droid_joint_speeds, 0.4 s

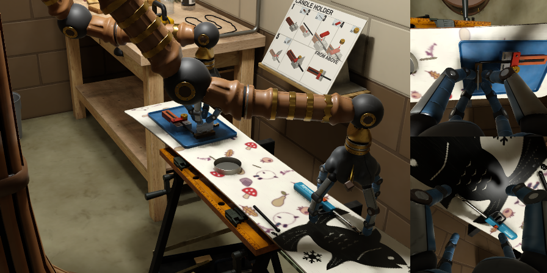R joints 32 29 11 58 0 -90 -121, 614 -623 834, 2 11 -99, 18 98 11, 164, tips 0 -92 179, 92 0 179, 0 92 179, -92 0 179. L joints 14 31 -66 79 24 -95 -4, 616 -18 866, 1 8 -100, -60 80 6, 24, tips 0 22 179, 22 0 178, 0 -21 179, -22 0 179. Torso joints 571. Base. Camera -425 -1400 1654, 54 71 -44, 80 -60 0

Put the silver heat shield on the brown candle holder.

[0.01, 0.01, 0.00, -0.10, 0.00, 0.09, 0.00, 0.23, 0.000, 0.020, 0.000, -0.023, 0.000, 0.000, 0.000, -0.020, 0.000, 0.021, 0.000, 0.000, -0.11, 0.04, -0.02, -0.11, -0.07, 0.00, 0.08, 0.88, 0.000, 0.000, 0.000, 0.000, 0.000, 0.000, 0.000, 0.000, 0.000, 0.000, 0.000, 0.000, 0.000, 0.000, 0.000, 0.000]
